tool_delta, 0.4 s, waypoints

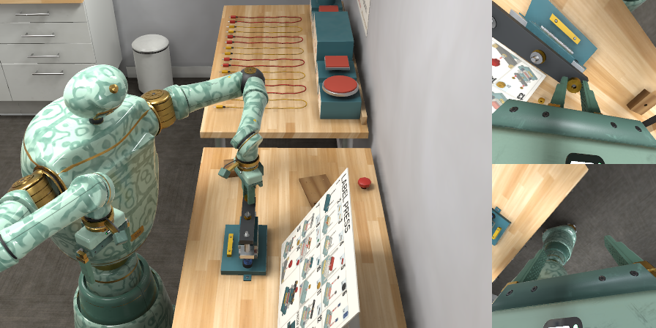R -344 1004 954, 0 100 0, -55 0 -84, 110. L -26 1188 1384, 0 100 0, -40 1 92, 25. Base. Camera 2147, -2 61 79, 100 3 0

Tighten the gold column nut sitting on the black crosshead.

R499500500 L500501500500501587475 B500500500
